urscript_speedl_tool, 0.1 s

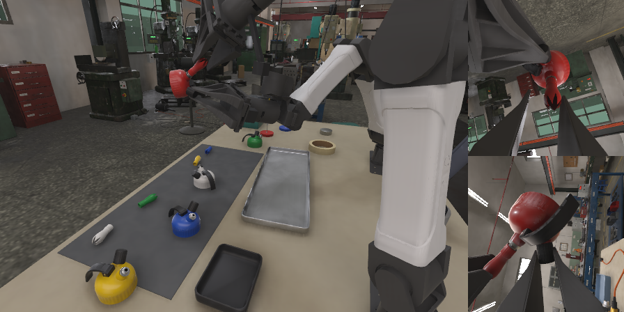R -84 100 536, -85 -24 -47, -31 95 6, 17. L -62 35 529, -73 56 39, -66 -43 -61, 36. Camera 363, 0 43 90, 100 -1 0

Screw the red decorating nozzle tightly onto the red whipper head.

speedl(in_tool([-0.003, 0.004, 0.001, 0.00, 0.00, 0.00]), a=5) # right
rq_move(230) # right
speedl(in_tool([0.000, -0.007, 0.029, -0.06, 0.05, -2.15]), a=5) # left
rq_move(133) # left
